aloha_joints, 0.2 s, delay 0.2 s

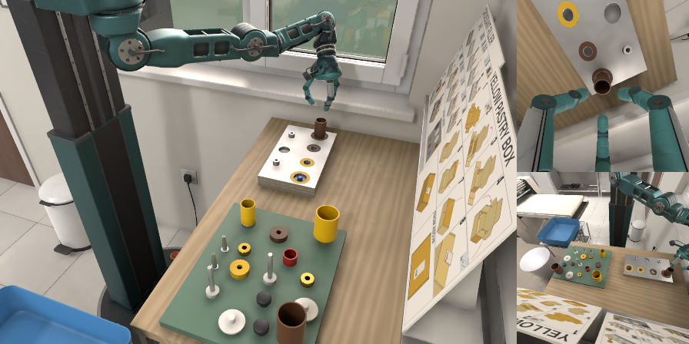R joints -56 74 25 -40 -109 -82, 457 445 176, 0 0 -100, -62 78 0, 52, tips 0 -34 152, 30 17 153, -29 17 152. Torso joints 674. Base. Camera 793 -720 810, -35 71 -61, 90 44 -1
[-0.982, 1.298, 0.429, -0.698, -1.894, -1.432, 0.35, 0.000, -0.034, 0.152, 0.030, 0.017, 0.153, -0.029, 0.017, 0.152, 0.674, 0.000, 0.000, 0.000]

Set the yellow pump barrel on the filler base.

[-0.982, 1.304, 0.406, -0.695, -1.881, -1.421, 0.35, 0.000, -0.034, 0.152, 0.030, 0.017, 0.152, -0.029, 0.017, 0.152, 0.709, 0.000, 0.000, 0.000]
